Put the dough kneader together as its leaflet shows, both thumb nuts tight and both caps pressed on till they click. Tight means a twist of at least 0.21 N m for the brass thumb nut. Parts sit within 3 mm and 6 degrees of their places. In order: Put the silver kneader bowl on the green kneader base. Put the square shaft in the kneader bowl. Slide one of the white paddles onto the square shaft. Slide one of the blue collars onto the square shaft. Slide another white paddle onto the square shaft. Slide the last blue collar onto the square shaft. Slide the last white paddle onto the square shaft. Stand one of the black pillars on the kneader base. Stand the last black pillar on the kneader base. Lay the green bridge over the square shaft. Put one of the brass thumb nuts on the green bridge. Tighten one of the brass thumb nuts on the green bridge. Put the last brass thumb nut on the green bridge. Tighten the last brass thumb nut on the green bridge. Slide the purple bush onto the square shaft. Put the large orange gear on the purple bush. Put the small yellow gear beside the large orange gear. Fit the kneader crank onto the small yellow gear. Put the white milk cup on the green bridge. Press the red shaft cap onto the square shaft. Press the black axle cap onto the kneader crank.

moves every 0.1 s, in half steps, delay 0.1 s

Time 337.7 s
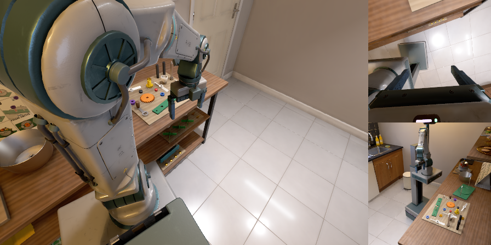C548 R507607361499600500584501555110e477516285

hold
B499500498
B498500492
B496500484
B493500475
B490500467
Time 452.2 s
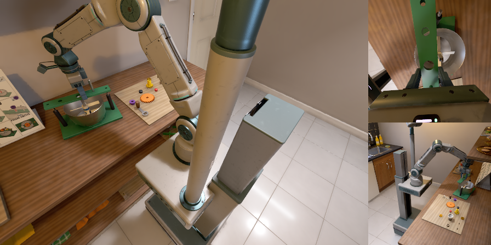C548 R391626400500600500444500583044e471534384

hold
hold
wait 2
R497502507
R492504516502500501500
R486510529
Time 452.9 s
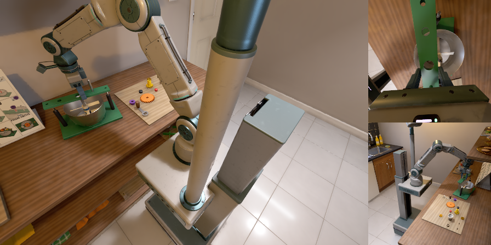C548 R390627402500600500444500583044e470535385

R482512534503502499500
R485510533
R487508523
R495508511
R498510504
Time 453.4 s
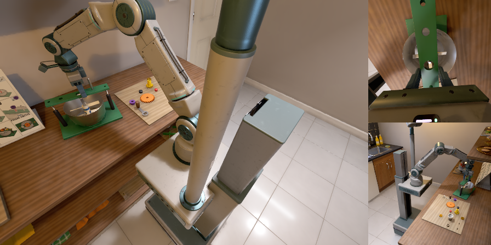C548 R387630408501600501444499583044e466539388

R500514500
R500516500
R500518500
R500516500
R502516501
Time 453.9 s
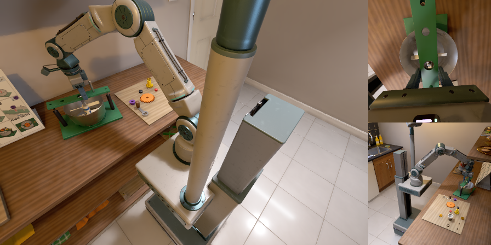C548 R387635408501600501444499583044e465540389

R500512500
hold
R500500500
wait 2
R500502500
R499506502
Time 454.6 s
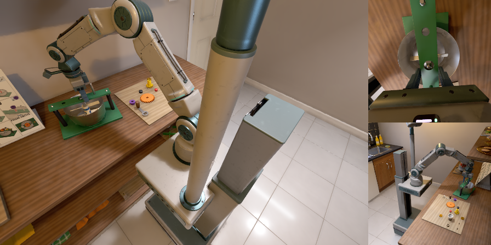C548 R387637408501600501444499583044e464541390

R499512502
R499514502
R502514501
R501512498502500501500
R500512500
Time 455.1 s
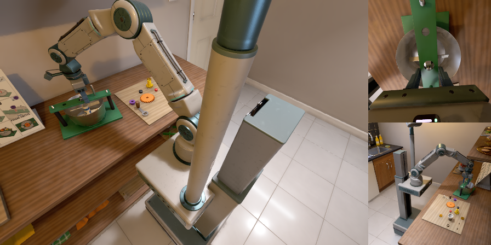C548 R387639408500600502444499583044e464542390

R500514500500502500500
R499514502498504499500
R499516502
hold
R499516502501502498500
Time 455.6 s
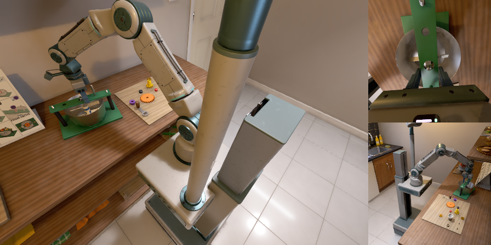C548 R387639408500600501444499583044e464542390

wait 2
R502504501500502500500
R502496501
R502498501
R502500501
R499502502
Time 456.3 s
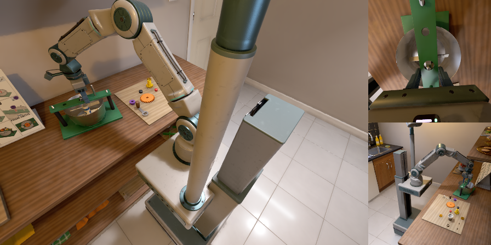C548 R387639408500600501444499583044e464542390

hold
R497500501
R498498499
R499498497
R501498498
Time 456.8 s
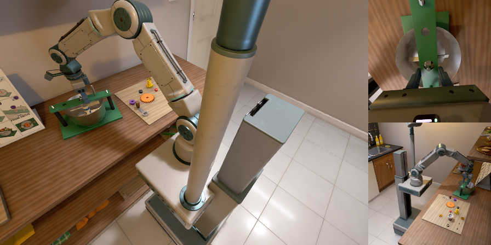C548 R387639408500600501444499583044e464542390

R503498499
hold
R504498502
R501498503
hold
R497500501
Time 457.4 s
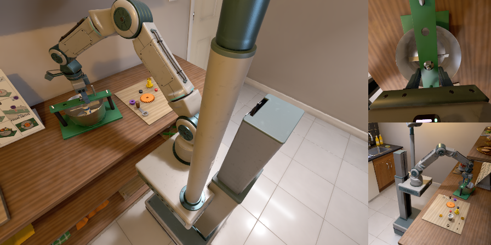C548 R387639408500600501444499583044e464542390

R498504499502500501500
R501508498502498501500
R503506499501500498500
R500504500501502498500
R497500501500504500500
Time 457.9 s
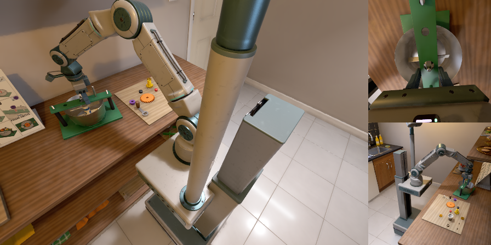C548 R387641408501600502444499583044e463542390

R498500504
hold
R499500502499502502500
hold
hold
R499502502501500503514
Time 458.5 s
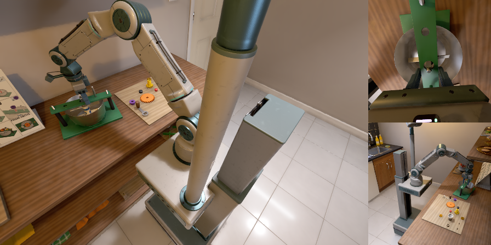C548 R387641408501600502444499583044e463542390

R499502502501500503509
hold
hold
R501492498
R500482500
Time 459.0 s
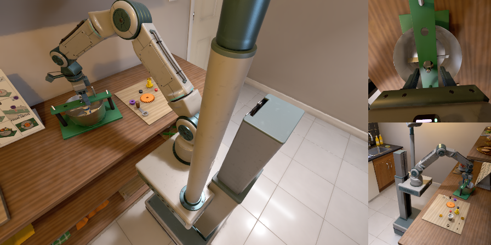C548 R387641409500600502444498583053e463542390

R500460500
R502436501
R506414505
R514404518
R527422541498498499496
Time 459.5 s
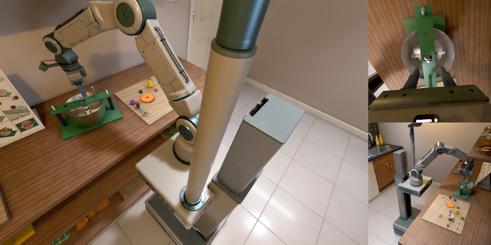C548 R388624410500600502444498583053e469537387

R546456568498494499500
R558488584499492497500
R563506593501494498500
R562520590500494500500e534504540
R561530588500494500500
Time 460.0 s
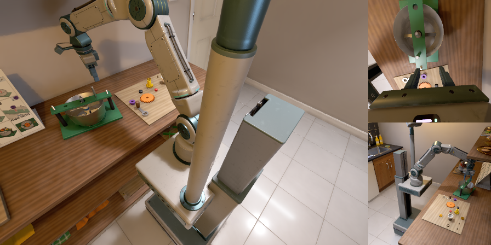C548 R401620430500600502440499580049e478535394

R559538587500494500500
R557542586500494500500
R559542587500492500500
R559542587500492500500
R558542584500494500500
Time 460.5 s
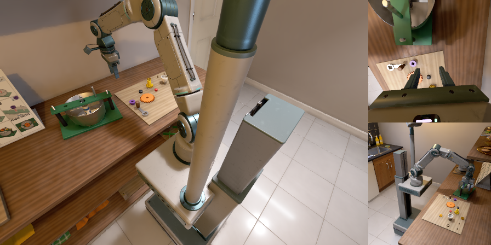C548 R416630453500600501435499576049e483540405

R558542584500494500500
R560542585500494500500
R560542585500494500500
R558544584500494500500
R558542584500494500500
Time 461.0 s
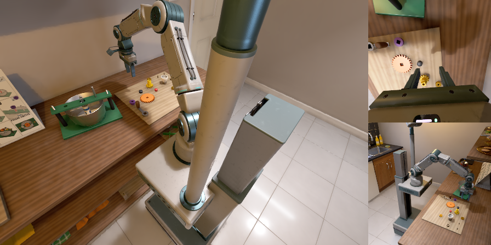C548 R430641475500600500431500572049e489548417

R557542586500494500500
R557542586500494500500
R555542581502494501500
R550542572502494501500
R539538553
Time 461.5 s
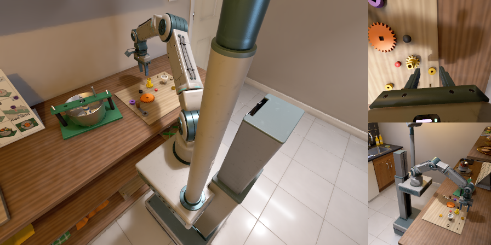C548 R444652496499600500427499568049e493562429

R521532530501498498500
R508522512
hold
hold
hold
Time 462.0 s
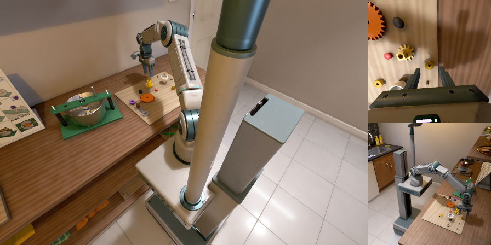C548 R447657500500600500426500568049e494566432

hold
R500500500
R500504500
R500512500
R500528500
R500542500497498501500
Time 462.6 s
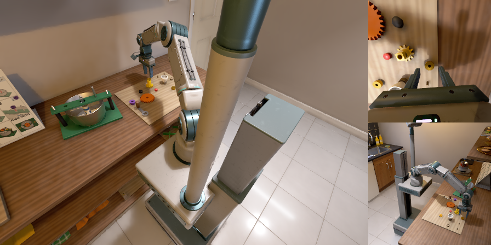C548 R447659500500600500426500568049e493567432

R500544500
R500536500500500500500
R500520500
hold
R500502500
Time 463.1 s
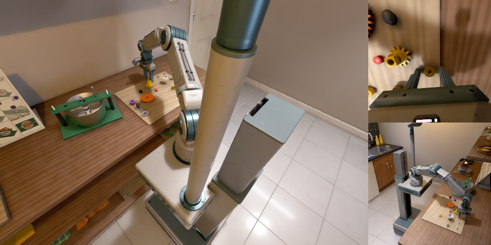C548 R447667500500600500426500567049e493571434

R500500500500500500460
R500500500500500500460
R500500500500500500465
hold
R498498499
R499488497
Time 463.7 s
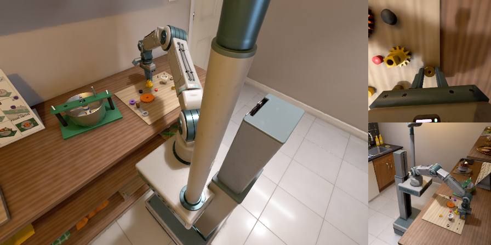C548 R447667500500600500426500567028e493571434

R496474494500498500500
R482458476500494500500
R463450456500488500500
R446452435500482500500
R439458423500478500500
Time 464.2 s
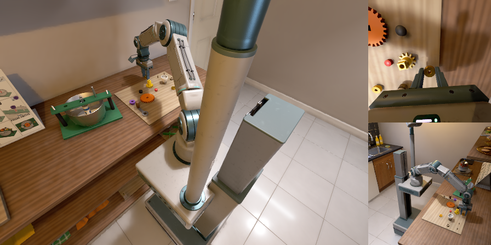C548 R441657492500600500421500561028e491563429

R435460417500478500500
R431460415500478500500
R431460415498478499500
R432462418498478499500
R432460418500478500500
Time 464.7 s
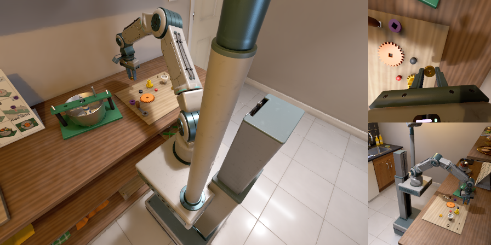C548 R424647470500600500410500544028e485552419

R433460416499478502500
R433460416499478502500
R433462416500478500500e478484472
R431462415498476499500e475488473
R433460416498478499500e471488471
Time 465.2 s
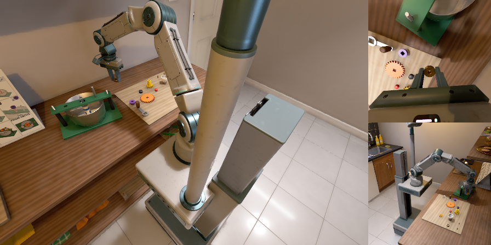C548 R407637448500600500403500526028e480546411

R432460418500478500500
R433462416500478500500
R433464416500478500500
R433464416499478502500
R431472415500476500500
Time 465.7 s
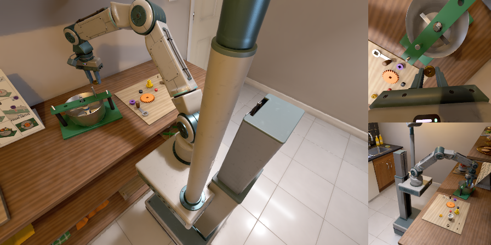C548 R390628427500600500400500506028e471544402

R430480412500476500500
R429490412500476500500
R429496412500476500500
R429500412500476500500
R429502412499478502500
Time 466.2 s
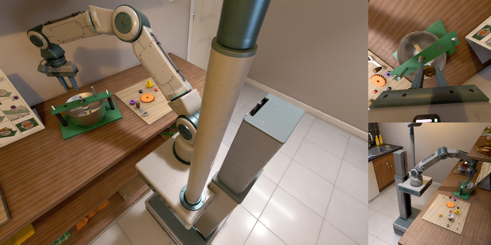C548 R372625404501600500401501484028e458550394

R434502419499478502500
R443500429499480502500
R458502447500486500500
R474500466500492500500
R489500486
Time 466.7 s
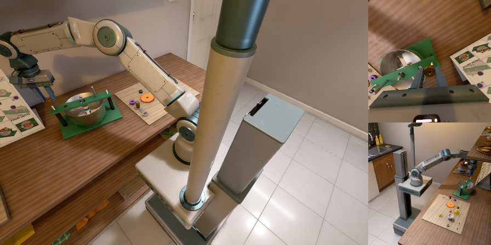C548 R359625387500600500405500470028e447557387

R497500496
R500500500
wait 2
R500508504502500501500
R498516508
R498522510
